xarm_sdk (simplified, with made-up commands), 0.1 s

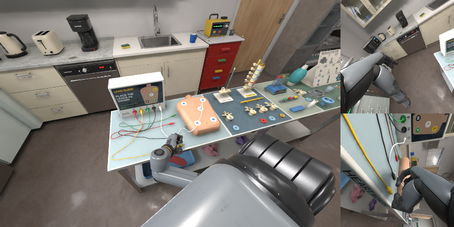R 355 -294 29, -24 -67 -71, 87 -47 16, 9, tips 17 29 107, 26 64 109, 6 44 75, -13 40 67. L 521 295 598, 0 0 -100, -100 0 0, 96, tips 17 13 122, 29 -106 123, 6 -107 125, -18 -107 121. Base. Head -36 47. Camera 114 -46 661, 55 -40 -74, -59 -81 0
right.set_servo_cartesian([355.2, -293.9, 29.5, 167.3, 43.6, 52.5])
right.set_gripper_position(76)
right.move_thumb(17.2, 28.8, 107.3)
right.move_index(25.5, 64.0, 109.0)
right.move_middle(5.6, 43.8, 74.9)
right.move_ring(-13.1, 39.9, 67.0)
left.set_servo_cartesian([521.2, 294.7, 598.1, 180.0, 0.0, -90.0])
left.set_gripper_position(850)
left.move_thumb(16.9, 12.7, 121.9)
left.move_index(29.1, -106.0, 123.5)
left.move_middle(5.6, -106.9, 124.6)
left.move_ring(-18.0, -107.0, 121.0)
base.move(0.0, 0.0, 0.0)
head.move(-35.8, 47.4)

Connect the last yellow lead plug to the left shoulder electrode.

right.set_servo_cartesian([355.4, -293.6, 27.3, 167.3, 43.8, 52.8])
right.set_gripper_position(75)
right.move_thumb(17.1, 29.0, 107.3)
right.move_index(25.5, 63.8, 109.1)
right.move_middle(5.6, 43.4, 74.3)
right.move_ring(-13.3, 40.3, 66.2)
left.set_servo_cartesian([521.1, 294.8, 598.1, 180.0, 0.0, -90.0])
